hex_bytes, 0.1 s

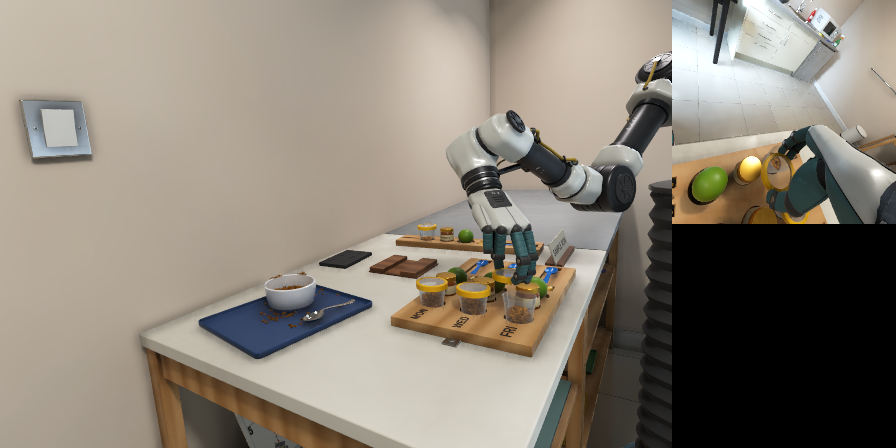R 276 228 678, 1 100 1, 14 0 -99, 51, tips 15 13 125, 24 79 125, 6 79 125, -10 42 56, -22 42 51. Base. Camera 316, -1 18 98, 100 7 0

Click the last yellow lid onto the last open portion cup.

7E98897FB800800800A07800800800800800800800800800800800800800800800800800800
